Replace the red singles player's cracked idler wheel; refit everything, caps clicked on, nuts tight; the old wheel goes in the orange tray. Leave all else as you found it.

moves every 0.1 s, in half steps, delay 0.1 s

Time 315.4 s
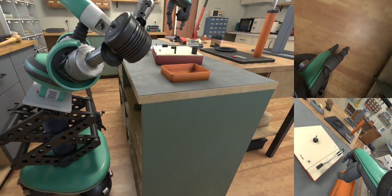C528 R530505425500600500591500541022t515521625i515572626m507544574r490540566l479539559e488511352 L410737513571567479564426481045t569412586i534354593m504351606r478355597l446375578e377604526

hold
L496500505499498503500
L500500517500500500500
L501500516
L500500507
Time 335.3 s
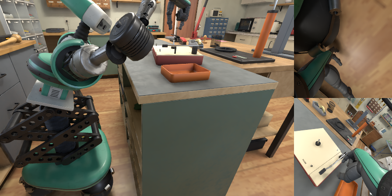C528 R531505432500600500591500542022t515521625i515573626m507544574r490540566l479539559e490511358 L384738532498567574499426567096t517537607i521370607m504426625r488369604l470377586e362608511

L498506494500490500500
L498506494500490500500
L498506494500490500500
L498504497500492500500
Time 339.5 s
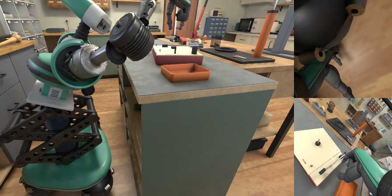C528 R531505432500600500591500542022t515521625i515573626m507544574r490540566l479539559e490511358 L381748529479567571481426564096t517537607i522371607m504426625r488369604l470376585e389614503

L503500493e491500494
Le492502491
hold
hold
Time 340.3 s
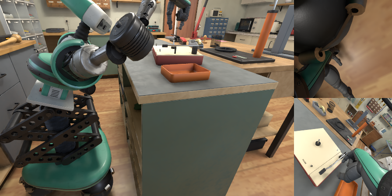C528 R531505432500600500591500542022t515521625i515572626m507544574r490540566l479539559e490511358 L380748529479567571481426564096t517537607i522371608m504426625r487369604l470376585e389614504

L503494493e471504450
Le477502467
hold
L498498494e486500497
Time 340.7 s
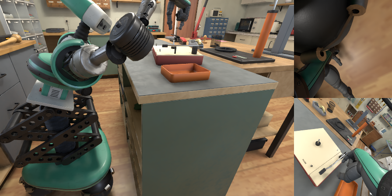C528 R531505432500600500591500542022t515521625i515572626m507544574r490540566l479539559e490511358 L381747529479566572481425564096t517537607i522370607m504426625r487369604l470376585e384614497

Le485500503
hold
Le492500506
L498500497
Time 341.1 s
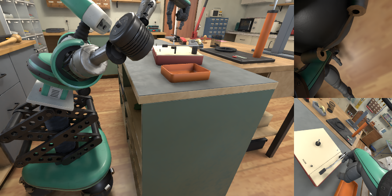C528 R531505432500600500591500542022t515521625i515573626m507544574r490540566l479539559e490511358 L381747529479566572481425563096t517537607i522370607m504426625r487369604l470376585e382614498

Le490498510
hold
Le492498510
L497498499501500502500
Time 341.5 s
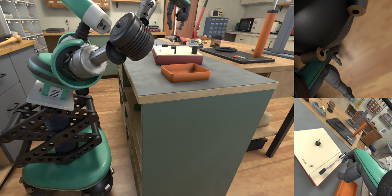C528 R531505432500600500591500542022t515521625i515573626m507544574r490540566l479539559e490511358 L381747529479567572481425564096t517537607i522370607m504426625r487369604l470376585e381614500

L497494499e473496506
L496490498e458496502
L498488497i499500500e460494501
L501490497
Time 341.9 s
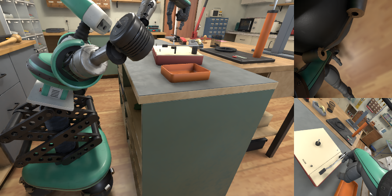C528 R531505432500600500591500542022t515521625i515573626m507544574r490540566l479539559e490511358 L381746529478566572481425563096t517537607i522370607m504426625r487369604l470376585e377614501

L501490497
L501490497
L499490498
L499490498
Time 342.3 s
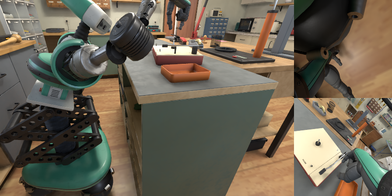C528 R531505432500600500591500542022t515521625i515572626m507544574r490540566l479539559e490511358 L381744529478566572481425563096t517537607i522371608m504426625r487369604l470376585e372613501

L499490498
L499492498
L499492498
L499492498
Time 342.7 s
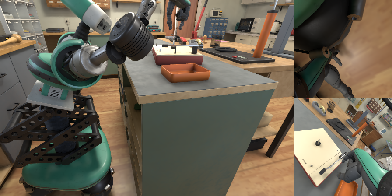C528 R531505432500600500591500542022t515521625i515573626m507544574r490540566l479539559e490511358 L381742529478566572481425563096t517537607i521371608m504426625r487369604l470376585e368612501

Li500499499
hold
hold
hold
hold
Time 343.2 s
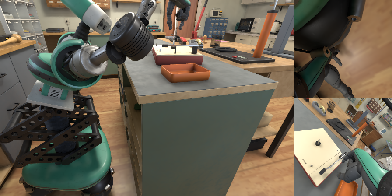C528 R531505432500600500591500542022t515521625i515572626m507544574r490540566l479539559e490511358 L381741529478566572481425563096t517537607i522371608m504426625r487369604l470376585e366611501

L500486500
L499474503
L498466504
L497464507
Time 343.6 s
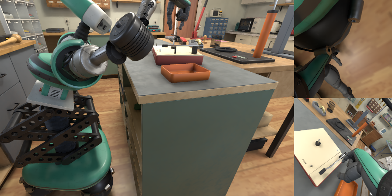C528 R531505432500600500591500542022t515521625i515573626m507544574r490540566l479539559e490511358 L381738529478566572481425563096t517537607i522371608m504426625r487369604l470376585e362610502

L498464508
L498466508
L499472506
L498480504i500501500
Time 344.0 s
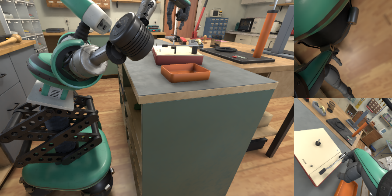C528 R531505432500600500591500542022t515521625i515572626m507544574r490540566l479539559e490511358 L380731531479566572481425563096t517537607i522370607m504426625r487369604l470376585e354606503

hold
Li499500500
L501500502
Li499499500
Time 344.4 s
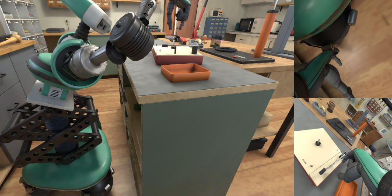C528 R531505432500600500591500542022t515521625i515573626m507544574r490540566l479539559e490511358 L380729531478566572481425563096t517537607i522371607m504426625r487369604l470376585e351605504

hold
hold
R500500500 L501496502
R500502500 L503492501
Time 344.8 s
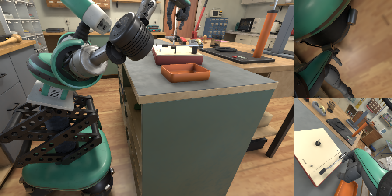C528 R531505432500600500591500542022t515521625i515573626m507544574r490540566l479539559e490511358 L380729531479566572481425563096t517537607i522370607m504426625r487369604l470376585e351605504

Re495492493 L501488502e502486506
Re492486488 L501484502499500498500e506480508
R499498498e490480485 L502478503i499501500e507476507
R500506500e490482485 L500478500500500500500e505474504
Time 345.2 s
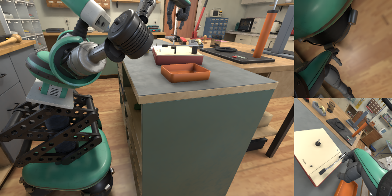C528 R531504432500600500591500542022t515521625i515573626m507544574r490540566l479539559e489510357 L381726532479566572481425564096t517537607i522370607m504426625r487369604l470376585e351602505

Re488478486 L503472501i499500500e505470504
Re487474485 L500468500e504466502
Re485470481 L498464501e506460501
R499502498e482468481 L500462500e507458500
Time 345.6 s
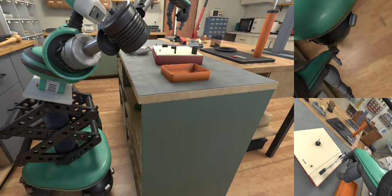C528 R531505432500600500591500542022t515521625i515573626m507544574r490540566l479539559e487505354 L381720532479566572481425563096t517537607i522371607m504426625r487369604l470376585e352596506

Re482464481 L500460500e507456500
Re483466482 L499458498500500500500e504454499
R500502500e484464484 L500454500e504452499
Re483462485 L498454501e504452499
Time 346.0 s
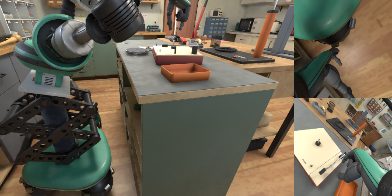C528 R531505432500600500591500542022t515521625i515573626m507544574r490540566l479539559e483498350 L381711532479566572481425563096t517537607i522371607m504426625r487369604l470376585e353587506

Re483462485 L500454500e504452499
Re484462487 L499454498e502452499
Re485462489 L499454498e502452499
R499500498e485462489 L497456499e505454497
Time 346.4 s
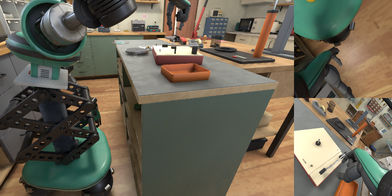C528 R531505432500600500591500542022t515521625i515573626m507544574r490540566l479539559e480490347 L381701532479566572481425563096t517537607i522371607m504426625r487369604l470376585e354577506

Re486462490 L498458501r500499500e507454495
Re487462492 L497458499e507454495
Re487462492 L497460499e509456496
Re488462493 L499462498r501501500e513456494
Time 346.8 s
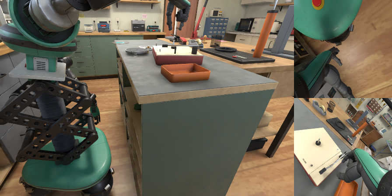C528 R531505432500600500591500542022t515521625i515573626m507544574r490540566l479539559e477482345 L381692532479566572481425563096t517537607i522371607m504426625r487368604l470376585e355568505

R499500498e488462493 L499464498e519458492
R499498498e489460495 L500468500e527458489
Re491466497 L499472498e520464491
Re494474499 L499476498e511472495
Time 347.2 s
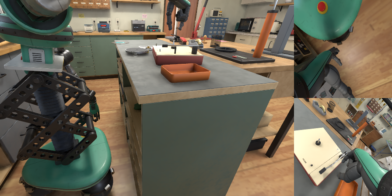C528 R531505432500600500590500543022t515521625i515573626m507544574r490540566l479539559e474472344 L381685531479566572481425563096t517537607i522371607m504426625r487369604l470376585e360557503

R500500500e496484498 L497480499e502480499
Re497486499 L500484500e502484499
L497490499e502490499
L497494499e501494502
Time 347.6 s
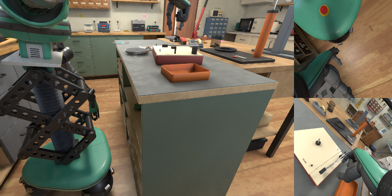C528 R531505432500600500591500542022t515521625i515573626m507544574r490540566l479539559e473469344 L380682531479566572481425563096t517537607i522371607m504426625r487369604l470376585e360554503

Le498498501
hold
hold
hold
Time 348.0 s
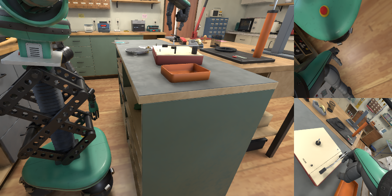C528 R531505432500600500591500543022t515521625i515573626m507544574r490540566l479539559e473469343 L380681531479566572481425563096t517537607i522371607m504426625r487369604l470376585e360553503

hold
L496496512501500502500
L489492527502500503500r500499500
L485490542506500505500
L481488550508500504500
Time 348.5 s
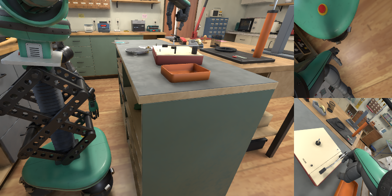C528 R531505432500600500591500543022t515521625i515573626m507544574r490540566l479539559e473469343 L379680535478565573482424563096t517537607i521371607m504426625r487368604l470376585e360553504

L475482563509502506500r501501501
L468476577510502508500
L465470594514502510500
L462462608517502510500r501500500
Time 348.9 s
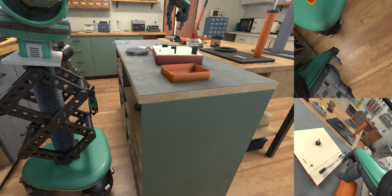C528 R531505432500600500591500543022t515521625i515573626m507544574r490540566l479539559e473469343 L373676549476559577487419557096t517537607i521371607m504426625r487369605l470376585e359551508

L459454617517500510500
L460446622518500512500
L461440624518502512500
L465434623518502512500
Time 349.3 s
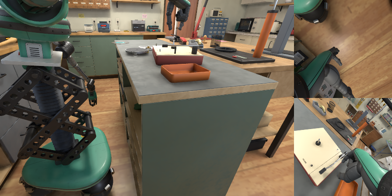C528 R531505432500600500591500543022t515521625i515573626m507544574r490540566l479539559e473469343 L364664577472545585495411545096t517537607i521371607m504426625r487369605l470376585e357546519

L470428622518502509500
L473422620518500509500
L476418618518500509500
L480414613518502509500
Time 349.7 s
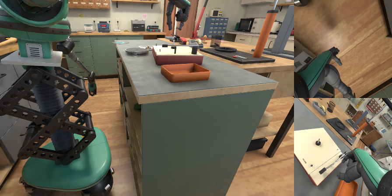C528 R531505432500600500591500543022t515521625i515573626m507544574r490540566l479539559e473469343 L358650600470533589501406535096t517537607i521371607m504426625r487369605l470376585e355542526

L482410609518502509500
L488404607517502508500
L493400604517500508500
L496396600517500508500
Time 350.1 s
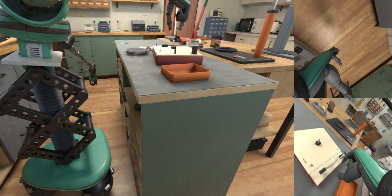C528 R531505432500600500591500543022t515521625i515573626m507544574r490540566l479539559e473469343 L355628625469518593508403521096t517537607i521371607m504426625r487369604l470376585e354533536

L499392595519502506500
L503388593518504505500
L506384588518502505500
L512382581518502505500
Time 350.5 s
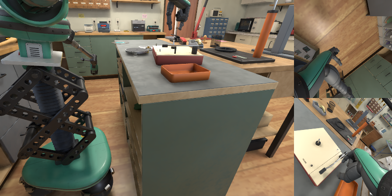C528 R531505432500600500591500543022t515521625i515573626m507544574r490540566l479539559e473469343 L355607643470506595511401510096t517537607i521371607m504426625r487369604l470376585e353527541

L516380576517504503500
L518376572517504503500
L521372566517504503500
L526372560517504503500
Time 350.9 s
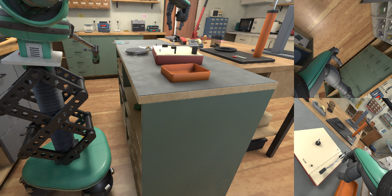C528 R531505432500600500591500543022t515521625i515573626m507544574r490540566l479539559e473469343 L359581659472494596514401498096t517537607i521371607m504426625r487369604l470376585e352518547

L532370553516506501500
L534368547516506501500
L537366540516508501500
L541366532516510501500
